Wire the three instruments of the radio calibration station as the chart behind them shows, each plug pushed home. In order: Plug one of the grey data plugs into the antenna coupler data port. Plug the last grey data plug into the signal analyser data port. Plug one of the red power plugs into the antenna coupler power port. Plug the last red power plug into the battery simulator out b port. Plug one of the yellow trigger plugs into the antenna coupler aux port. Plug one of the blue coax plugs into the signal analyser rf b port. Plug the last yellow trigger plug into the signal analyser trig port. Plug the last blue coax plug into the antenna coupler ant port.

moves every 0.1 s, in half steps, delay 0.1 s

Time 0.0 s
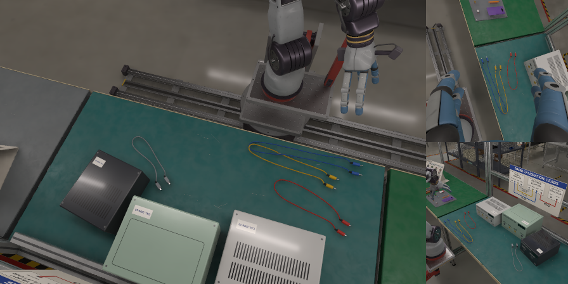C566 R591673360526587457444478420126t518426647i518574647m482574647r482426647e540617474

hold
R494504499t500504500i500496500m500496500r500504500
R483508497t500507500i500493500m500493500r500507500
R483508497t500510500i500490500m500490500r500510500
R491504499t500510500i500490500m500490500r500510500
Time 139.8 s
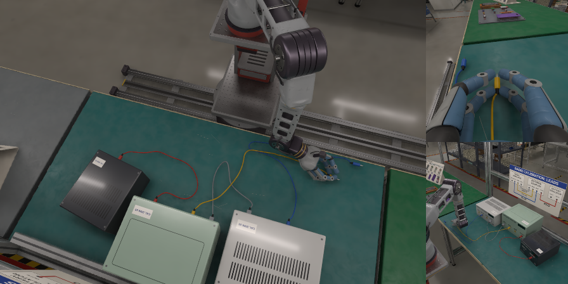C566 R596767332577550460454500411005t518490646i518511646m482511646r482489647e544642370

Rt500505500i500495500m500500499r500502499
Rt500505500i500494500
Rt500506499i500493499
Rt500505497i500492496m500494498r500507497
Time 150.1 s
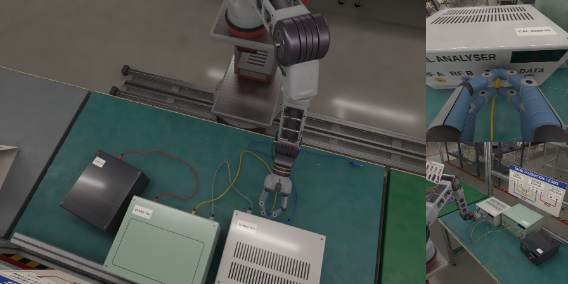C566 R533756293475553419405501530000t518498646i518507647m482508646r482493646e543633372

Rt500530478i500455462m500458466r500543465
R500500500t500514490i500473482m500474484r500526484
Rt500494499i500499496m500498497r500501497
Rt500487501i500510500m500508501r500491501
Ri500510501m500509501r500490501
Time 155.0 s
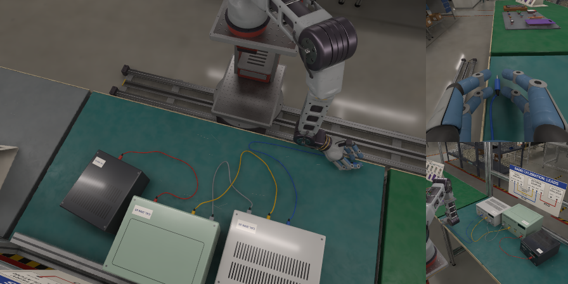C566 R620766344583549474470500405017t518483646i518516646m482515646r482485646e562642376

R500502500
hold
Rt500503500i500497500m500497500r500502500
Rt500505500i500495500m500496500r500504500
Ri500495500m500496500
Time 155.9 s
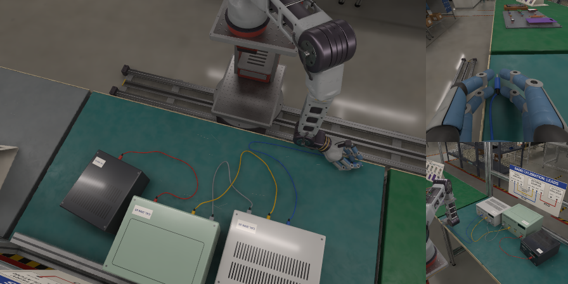C566 R620767344583549474470500405006t518489646i518511647m482513646r482486647e562643376

Ri500495500m500495500r500506500
Rt500504500i500495500m500495500r500506499
Rt500501500i500498500m500499500r500503499
Rt500507497i500490495m500490496r500512495
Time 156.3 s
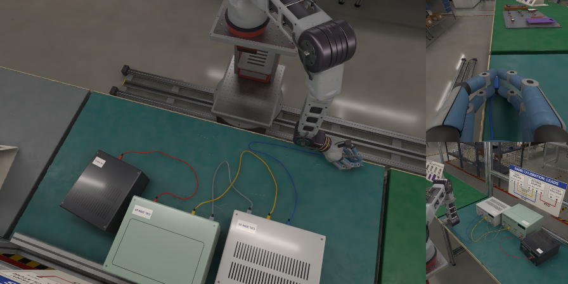C566 R620767344583549474470500405000t518493647i518507647m482509647r482488648e562643376

Ri500489495
Rr500512495
hold
hold
hold
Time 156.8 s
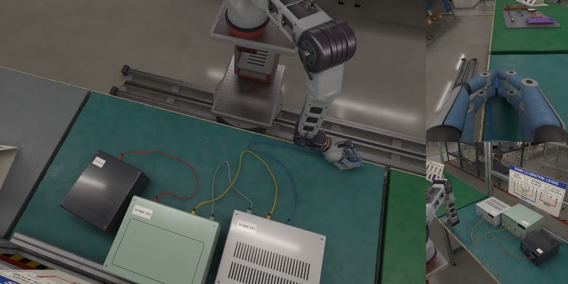C566 R620767344583549474470500405000t518494647i518506647m482508647r482489647e562643376

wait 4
Rt500505497i500492496m500492496r500510496
Rt500500499i500499498m500498498r500504498
Rt500494500i500506500m500504500r500498499
Rt500492500i500508500m500506500r500496499
Rm500506500
Rr500496500
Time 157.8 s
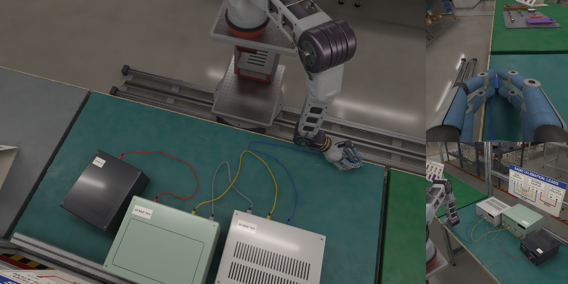C566 R620767344583549474470499405005t518489646i518510646m482511646r482488646e562643376

Ri500502500
Rr500497501
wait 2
R497502501t500503500i500497500m500497500r500502500
Rt500504500i500495500m500496500r500504500
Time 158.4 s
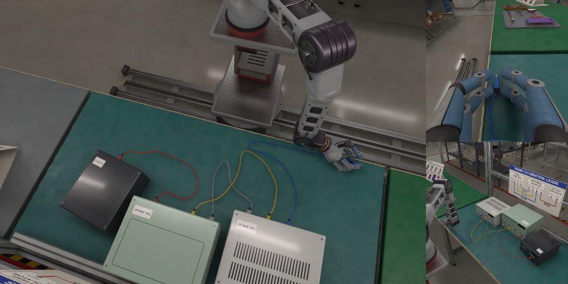C566 R620767344583549474470499405012t518486646i518514646m482515646r482485646e562643376

Rt500504500m500496500
R500502500t500504500i500495500m500496500r500505500
Rt500504500i500495500m500496500r500506500
Rt500504500i500495500m500496500
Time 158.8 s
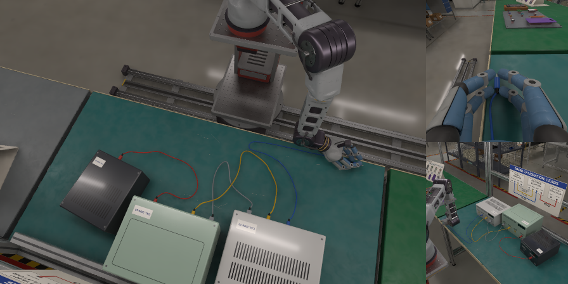C566 R620767344583549474470500405003t518490646i518509647m482511646r482486647e562643376

R501502498500500500500t500504500i500496500m500495500r500507499
Rt500505500i500495500m500495500r500508499
Rt500505500i500493500m500500499r500508499
Rt500506500i500493499m500501500r500503499
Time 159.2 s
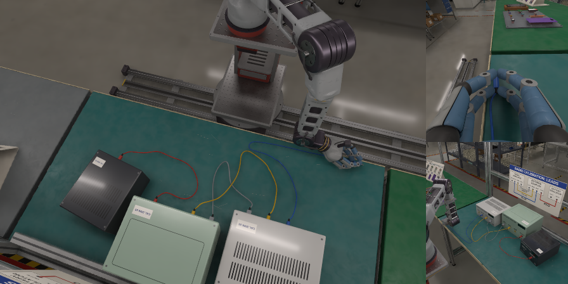C566 R620767344583549474470500405000t518494647i518507648m482508647r482488648e562643376

Rt500511494i500483491m500484493r500517492
Rt500524486i500466478m500466481r500534480
Rt500534475i500453460m500454464r500548463
Rt500536472i500450454m500452458r500550458
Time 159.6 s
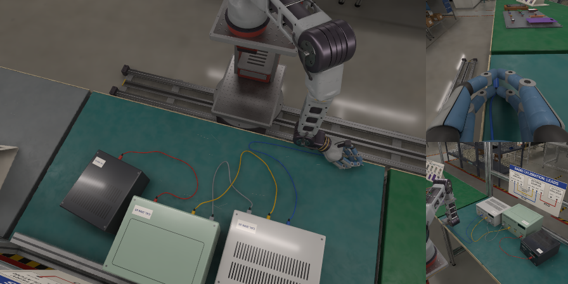C566 R620767344583549474470500405000t518496647i518505648m482506647r482490647e562643376

Rr500550458
Rt500535473
hold
R497490498
R492470498
R475446495500504500500
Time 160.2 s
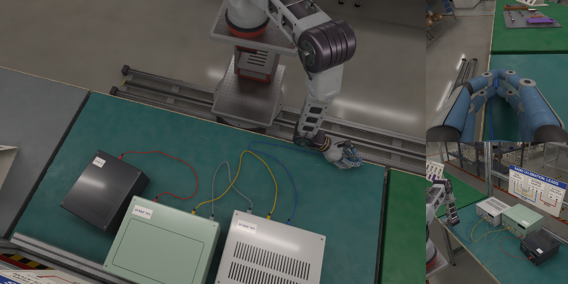C566 R620766344583549474470500405000t518497646i518506648m482506647r482491647e562642376

R456430493500508500500
R432430490500514500500
R413444491500520500500
R397464491502524501500
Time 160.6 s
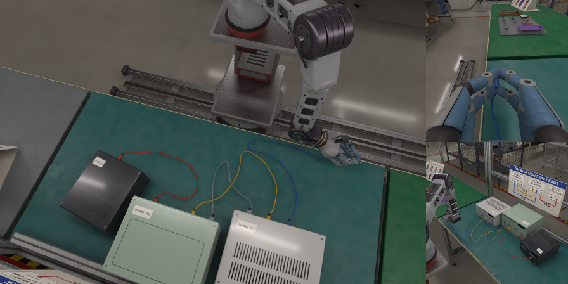C566 R611754343582549469465500406000t518497646i518506648m482506647r482491647e555630377

R390478489502526501500
R389486488502528501500
R389492488500528500500
R389498488500530500500
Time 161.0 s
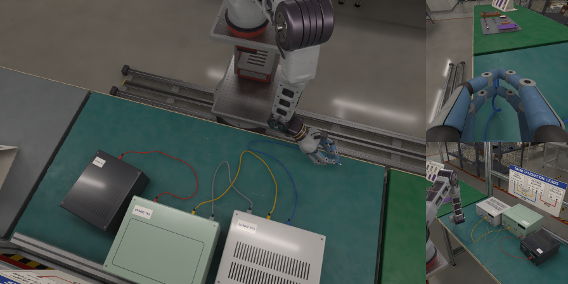C566 R589748340574550456449500414000t518497646i518506648m482506647r482491647e541623376

R389502488500532500500
R389504491502534501500
R389504491502534501500
R389504488502534501500
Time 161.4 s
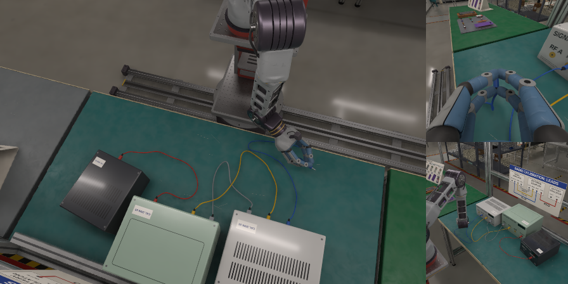C566 R569748338565550442433500425000t518497646i518506648m482506647r482491647e527622374

R389502488502536501500
R390502489500536500500
R390502489500536500500
R389504488502536501500
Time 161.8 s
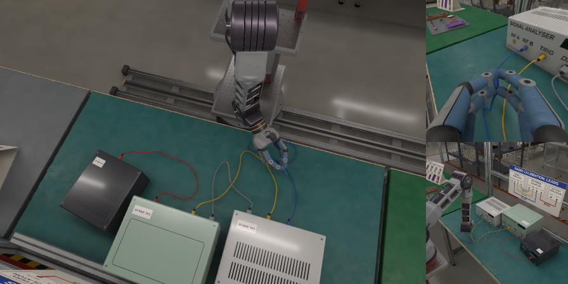C566 R543748336547551428416501446000t518497646i518506648m482506647r482491647e514622374

R390502489502536501500
R390502489502536501500
R390502489502536501500
R390502489501536503500
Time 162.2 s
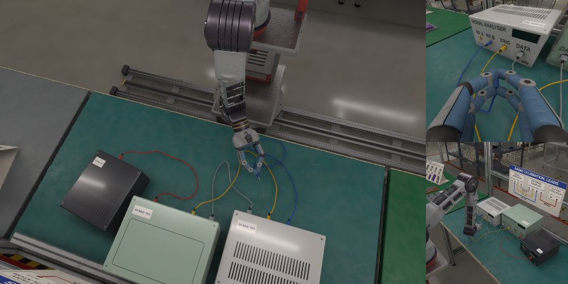C566 R520749333527552419405501469000t518497646i518506648m482506647r482491647e502622376

R391504488501534503500
R391504488502534501500
R389502488500532500500
R389500488500532500500
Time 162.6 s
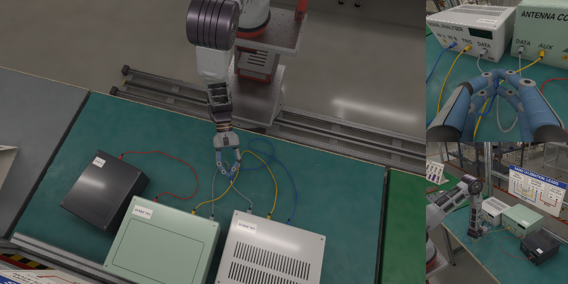C566 R497750331507553415400501493000t518497646i518506648m482506647r482491647e492622378

R389502488502530501500
R390502487502528501500
R391504485502528501500
R400510477502526501500
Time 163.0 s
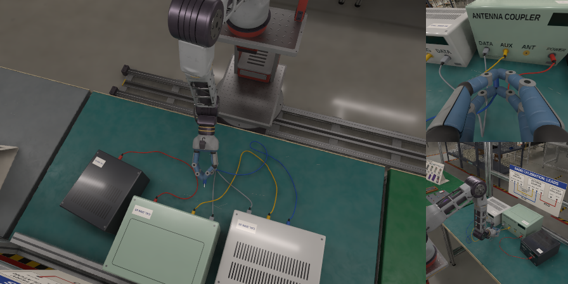C566 R474750328489553416401501513000t518497646i518506648m482506647r482491647e482622382

R417516463499522502500
R440520451499516502500
R465520445502512501500
R482512448502508501500
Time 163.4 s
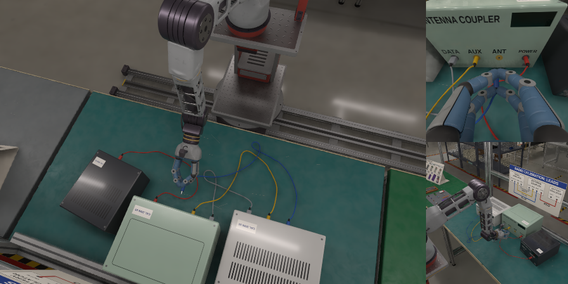C566 R456753322476553419404500528000t518497646i518506648m482506647r482491647e477626383

R489506459
R492502474
hold
hold
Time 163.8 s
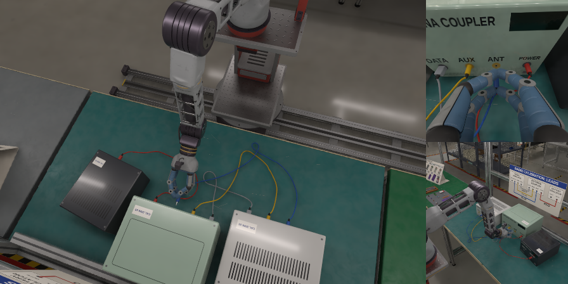C566 R453755313473554420405500532000t518497646i518506648m482506647r482491647e478629381

hold
hold
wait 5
R500502496
R498502492
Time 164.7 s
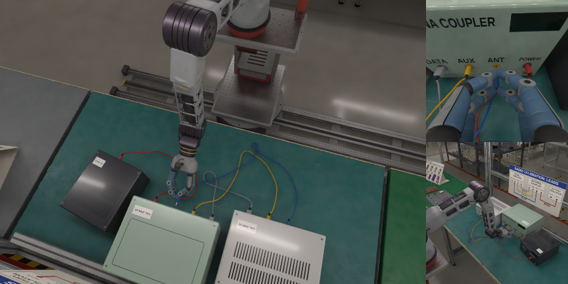C566 R453755313473554420405500532000t518497646i518506648m482506647r482491647e478629381

R497504489498502499500
R496502491
R496504491
R496502491
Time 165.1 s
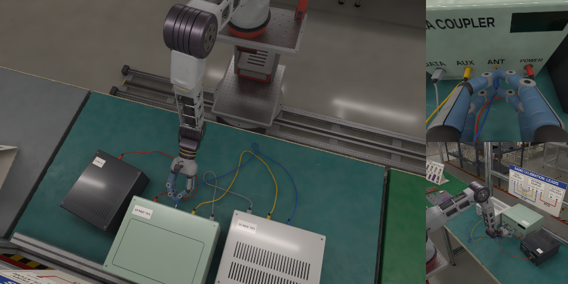C566 R452755311473553420405500532000t518497646i518506648m482506647r482491647e479630380

R496502491
R497502489
R497502489
R497500489
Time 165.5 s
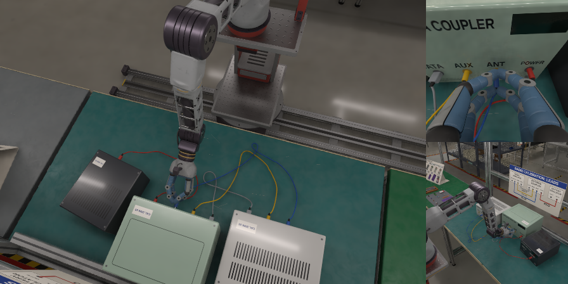C566 R452756309473553420405500532000t518497646i518506648m482506647r482491647e479631380

R496498491
R496500491
R498500492
R498498492
